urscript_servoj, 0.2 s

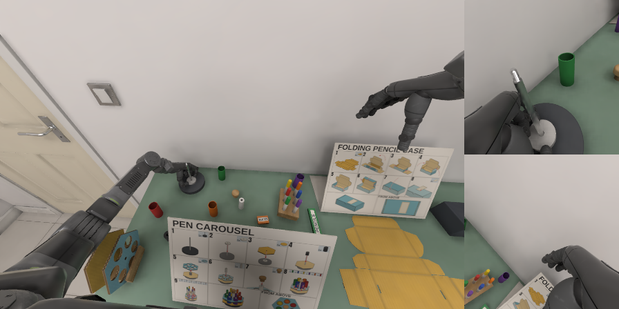R joints 88 70 -52 117 87 -91 30, 405 -301 459, 0 0 -100, 97 26 0, 96, tips 15 -12 123, 21 106 124, 4 106 125, -13 107 122, -28 104 102. L joints 33 33 -32 60 81 -59 -28, 519 239 21, -22 -35 -91, -87 49 2, 22, tips 17 -21 107, 17 -71 108, 6 -45 63, -11 -43 56, -22 -42 51. Torso joints 396. Base. Head 5 46. Camera 72 7 689, 69 6 -72, 9 -100 0
servoj([1.5446, 1.2258, -0.9034, 2.0364, 1.5174, -1.5969, 0.5224]) # right
rq_move(0) # right
set_thumb([0.015, -0.012, 0.123]) # right
set_index([0.021, 0.106, 0.124]) # right
set_middle([0.004, 0.106, 0.125]) # right
set_ring([-0.013, 0.107, 0.122]) # right
set_little([-0.028, 0.104, 0.102]) # right
servoj([0.5845, 0.5734, -0.5500, 1.0533, 1.4218, -1.0293, -0.4869]) # left
rq_move(196) # left
set_thumb([0.017, -0.021, 0.107]) # left
set_index([0.017, -0.071, 0.108]) # left
set_middle([0.006, -0.045, 0.063]) # left
set_ring([-0.011, -0.043, 0.056]) # left
set_little([-0.022, -0.042, 0.051]) # left
set_torso([0.396])
set_base([0.000, 0.000, 0.0000])
set_head([0.0878, 0.8034])

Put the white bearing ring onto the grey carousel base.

rq_move(185) # left
set_thumb([0.017, -0.017, 0.107]) # left
set_index([0.017, -0.074, 0.108]) # left
set_ring([-0.011, -0.043, 0.055]) # left
set_little([-0.021, -0.041, 0.052]) # left
set_base([0.000, 0.000, 0.0001])
set_head([0.0879, 0.8020])
